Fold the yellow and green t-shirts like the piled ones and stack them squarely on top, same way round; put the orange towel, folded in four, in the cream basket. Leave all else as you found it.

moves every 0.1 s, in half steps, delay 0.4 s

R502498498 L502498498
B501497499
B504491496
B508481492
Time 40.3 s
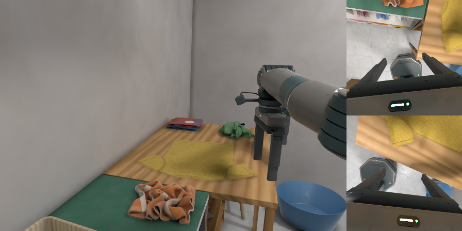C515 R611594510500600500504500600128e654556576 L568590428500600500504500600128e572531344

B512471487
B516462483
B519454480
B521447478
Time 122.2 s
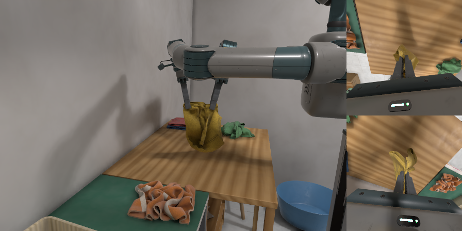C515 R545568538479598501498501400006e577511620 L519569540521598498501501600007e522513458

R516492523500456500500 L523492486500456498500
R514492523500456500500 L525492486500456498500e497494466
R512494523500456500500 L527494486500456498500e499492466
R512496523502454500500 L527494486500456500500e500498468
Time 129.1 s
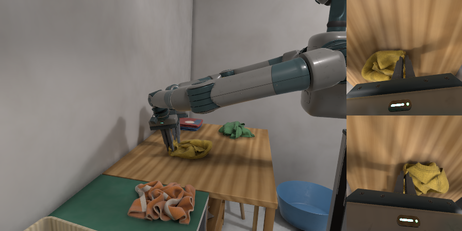C515 R508622571509596474596485478005e581542617 L500622545523596516405519525007e527541462

R499442518502500506500 L471454488502498506500
R504432520503498508500 L483444481501498508500
R510428521505496508500 L494436473499496508500
R517430519505494508500 L500434468499496508500
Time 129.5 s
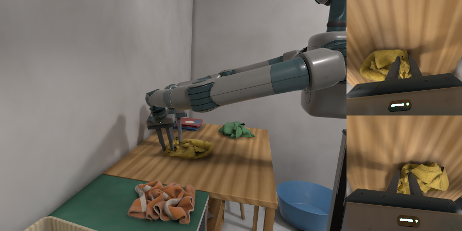C515 R506621572510596474596484479029e580542616 L496621546523596516405518525030e527540465

R521432518506490506500 L507434464497494508500
R525436518508488507500 L513436463495492508500
R529442516508486507500 L521438461495492508500
R533446515508484507500 L527440460494492506500
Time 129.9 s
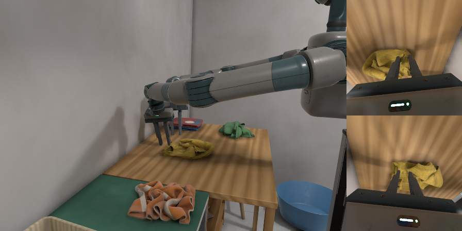C515 R507611575506597476597489479029e582537621 L493613543519597517404514524030e525536461

R535452511508484507500 L533444458494492506500
R535456509508484505500 L535448459494492506500
R532466506508486505500 L535458465494492504500
R526476504506490502500 L530468472496494504500
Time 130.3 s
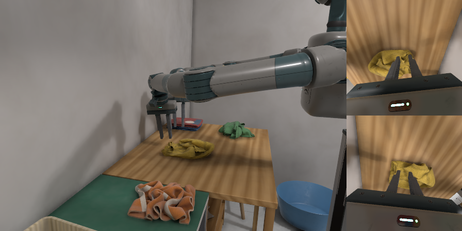C515 R510601578503598480599494486029e585531627 L495603538513598515402510519030e523530451

R518484501 L521480482
hold
hold
L502498498
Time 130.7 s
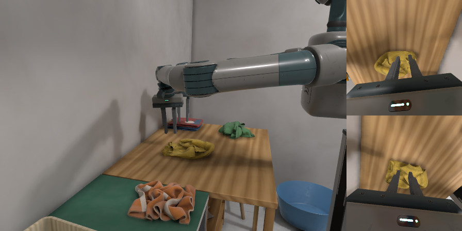C515 R515595580502599484600497493029e589527632 L499595532509599513401508515030e522524443

hold
hold
hold
R500502506500502502500 L503506510498502500510
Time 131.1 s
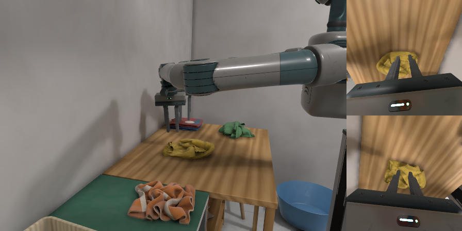C515 R517593580501599485600498495029e590526633 L502593530508599512401507514030e522523440

R497508514500506502500 L502518522498504502500
R496518526500512502500 L505534540494510506500
R493524536500516502500 L504546554493512508500
R493528542498518502500 L505552565491514509500
R493528544498520504500 L505554567491516509500
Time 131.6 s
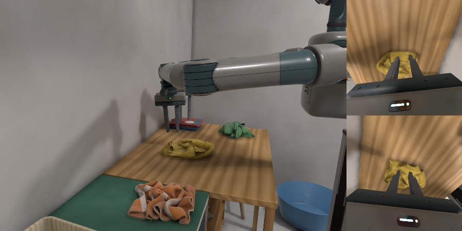C515 R517593580501599485600498495029e590526633 L501593530509599512401507514032e522523441

R493530544498520504500 L505554569491516509500
R493528540498520504500 L505554567491516509500
R493524536500518502500 L506546557491514509500
R494518528500514502500 L505538542493510508500
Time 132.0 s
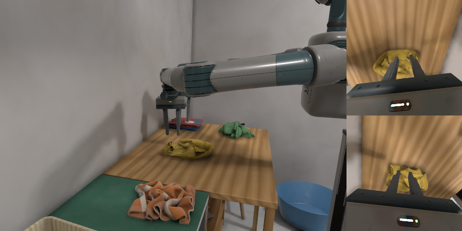C515 R516597585499599485599499488029e592528635 L502600538507600508402505519040e522525451

R497510516 L504520526
R500504506500504502500 L501510512
hold
hold
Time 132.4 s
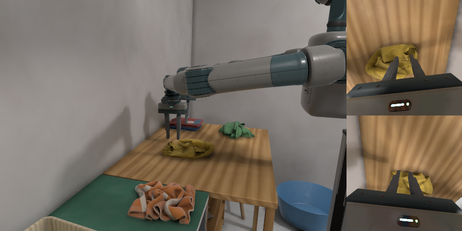C515 R514602592496599483597500477029e595530637 L502609549503600502404502528040e525529466

hold
L502506498
L500514500
L500528504
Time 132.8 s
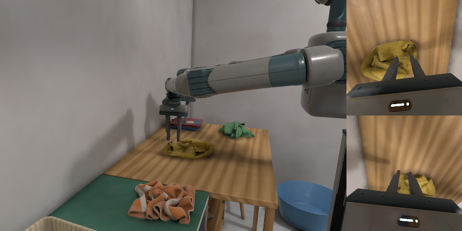C515 R514603594495598483596501473029e596531638 L503612552501600500405501530040e527530471

L498538506
L497546508500502502500
L497548508
L498542506
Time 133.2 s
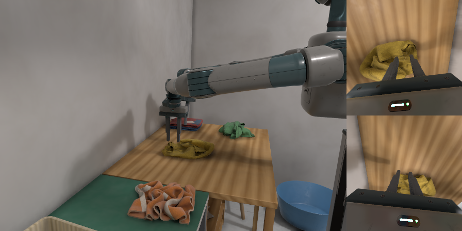C515 R514603594494598483596501473029e596531638 L502613553501600500405500530040e527531472

L498532504
L500520502
hold
hold
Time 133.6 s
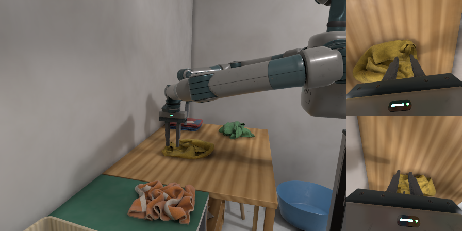C515 R514603594494598483596501473029e596531638 L502621554500600500405500531040e528535475

hold
hold
hold
L500496496500500500460
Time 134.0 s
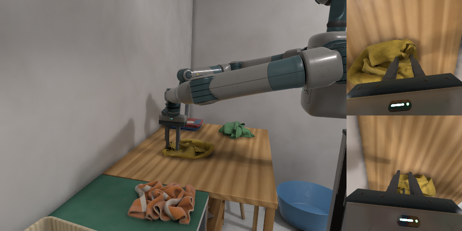C515 R514603594494598483596501473029e596531638 L501625555500600500405500531040e530537476

hold
hold
L502498498
hold
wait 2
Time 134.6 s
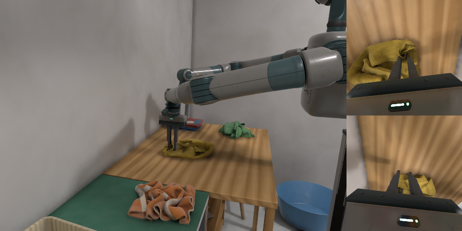C515 R514603594494598483596501473029e596531638 L501624555500600500405500531004e530537476

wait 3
L500490496502500500500
L500480494504500498500
L497466490508498499500
L495456486510498497500
L492452479510498497500
L488454471510500497500
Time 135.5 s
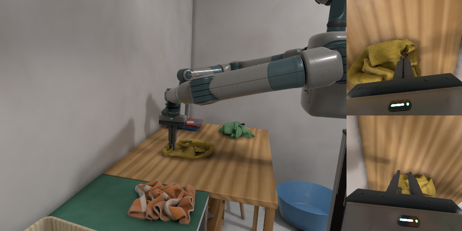C515 R514603594494598483596501473029e596531638 L501624555500600500405500531003e530537476

L485462465510500497500
L483468461510500497500
L483472457508500497500
L482476452506500496500
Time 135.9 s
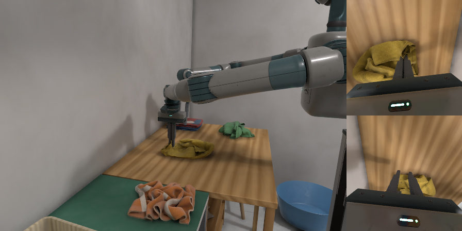C515 R514603594494598483596501473029e596531638 L501619553501600504405500530003e527535471

L482482450506500496500
L482486450
L483490457504500498500
L487494465
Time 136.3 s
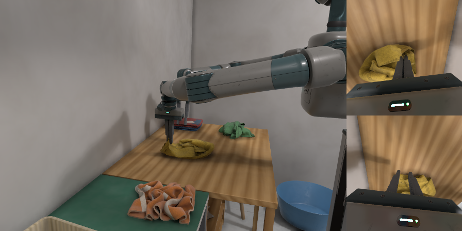C515 R514603594494598483596501473029e596531638 L498613548503599510405500530003e525533461

L492496477502500500500
L497498488
hold
hold
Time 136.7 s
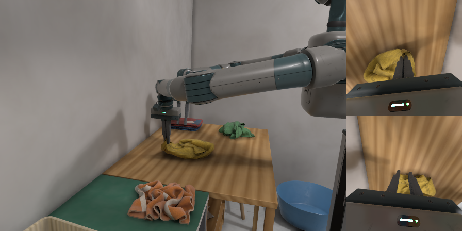C515 R514603594494598483596501473029e596531638 L495611540504599513405500530003e524532453

hold
hold
R495498488500500500505
R488498475
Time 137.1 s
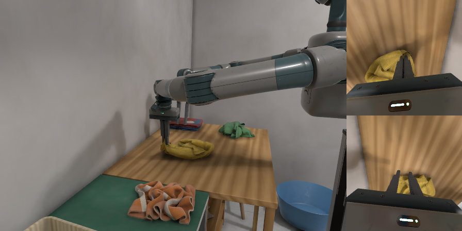C515 R514603594494598483596501473029e596531638 L493611538504599513405500530003e523532450

R477500456502500498500 L502498498502500500500
R470502442504500498500 L500498496
R465504431 L498500494504500498500
R463508429506500498500 L499500492504500498500
R461512429 L499502490506500498500
R463518429506500498500 L497502488506500498500
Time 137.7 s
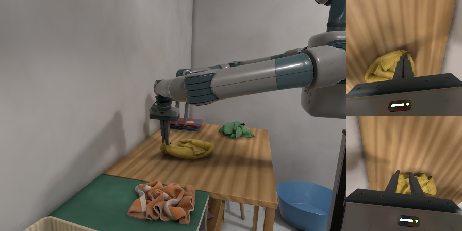C515 R512603591495598483596501473034e594531636 L493611538504599513405500530003e523532450

R465524431506500498500 L495504482508500499500
R469532435508500499500 L492506477510500497500
R474544444508502499500 L490512471512500497500
R480554452508502499500 L486516467512500497500
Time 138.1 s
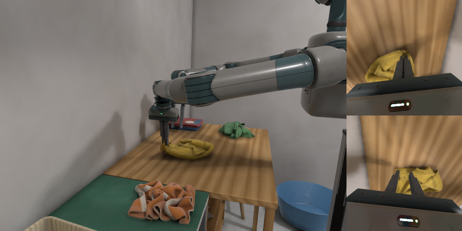C515 R506605581496599486596500473034e586532627 L493611537505599516405500530003e523533448

R488554467508500499500 L486518467512500497500
R493546481 L488516471510500497500
R499530492 L494512479
L497504490
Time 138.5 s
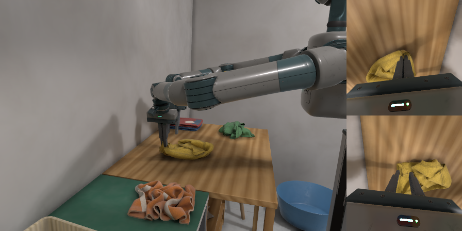C515 R500610570497599490596500473034e578534617 L492612534506598521405500531003e524534443

hold
hold
hold
hold
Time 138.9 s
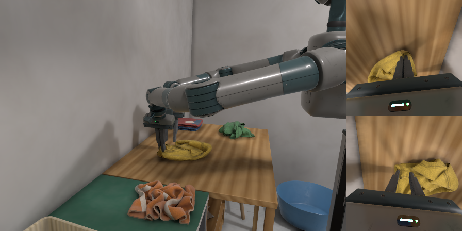C515 R499617566499600493596500473034e575538610 L490615529508596526405500531003e525538437

hold
R504496502
hold
hold
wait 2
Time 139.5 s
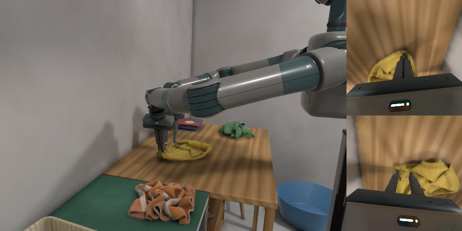C515 R499619566498600493596500473034e575538610 L489616528508596527405500530003e525538436

R496498494500500500504 L502498500502500500500
R491498485500498500500 L502498500504500498500
R482500473500496500500 L502498500508500499500
R477504464 L502498500510498497500
R477516466500496502500 L502498500512498497500
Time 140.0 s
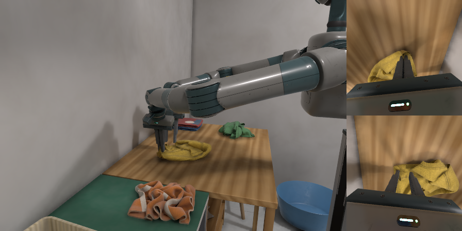C515 R499619566498600493596500473034e575538610 L489616529508596527405500530003e525538436

R484526475 L502498500512500497500
R491532485 L502496500510500497500
R496528494
R500520498
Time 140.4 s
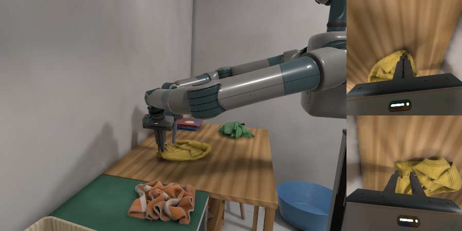C515 R496619563499600493597500475038e572538606 L489616529509595530405500530003e525539435

hold
hold
hold
hold
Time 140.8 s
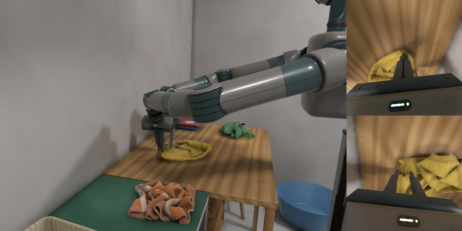C515 R494624560498600493597500476038e571540601 L489616529511593535405500530003e526540432

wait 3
L504498502
hold
hold
L502498500
hold
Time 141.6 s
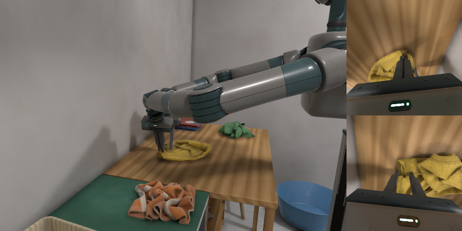C515 R494625560498600493597500476038e571541601 L489616529511593536405500530003e526541432

hold
R504498500502498500462
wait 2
R502496500500500500500
hold
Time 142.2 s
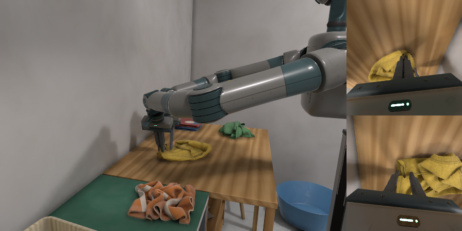C515 R494625560498600493597500476038e571541601 L489616529511593536405500530003e526541432

hold
hold
hold
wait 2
R504488500500502500500 L502494498498500502500
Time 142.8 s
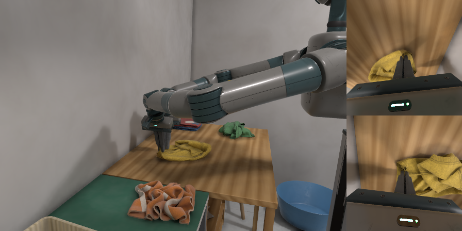C515 R494625560498600494597501476003e571541601 L489616529511593536405500530003e526541432

R506478500500504500500 L502490496496500502500
R512460505500506500500 L503486492492500503500
R515450509498506500500 L503482490488500505500
R521444518498506500500 L503478488486500505500
R524446526498506500500 L501476488486500505500
R527452536498506500500 L501478486486500505500
R529458542496504500500 L501480488486500505500
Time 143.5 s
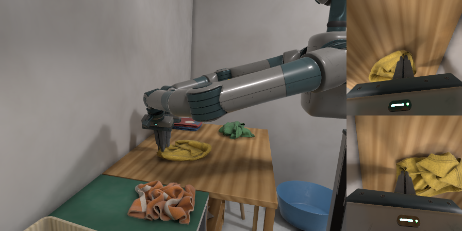C515 R494621560498600494597501474003e571540602 L489615528510594533405500530003e525540432

R530466548496504500500 L501482488486500503500
R530472552 L501484488488500503500
R532480555498502500500 L501486488490500503500
R530484556498502500500 L501486488492500503500
